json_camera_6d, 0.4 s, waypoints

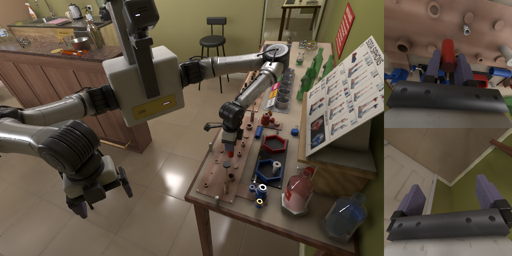R -201 164 484, 10 76 65, 89 -35 28, 94. L 169 76 906, 10 76 65, 40 -63 67, 28. Base. Camera 751, -10 -76 -65
{"right": {"position": [-0.201, 0.164, 0.484], "rotation": [-0.437, -0.549, 0.713, 0.894, -0.354, 0.275], "gripper": 0.094}, "left": {"position": [0.169, 0.076, 0.906], "rotation": [-0.910, -0.191, 0.368, 0.401, -0.626, 0.668], "gripper": 0.028}, "base": [0.000, 0.000, 0.000]}

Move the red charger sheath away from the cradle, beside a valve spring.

{"right": {"position": [-0.200, 0.164, 0.484], "rotation": [-0.437, -0.549, 0.713, 0.894, -0.355, 0.275], "gripper": 0.094}, "left": {"position": [0.164, 0.085, 0.915], "rotation": [-0.910, -0.192, 0.366, 0.401, -0.625, 0.670], "gripper": 0.025}, "base": [0.000, 0.000, 0.000]}
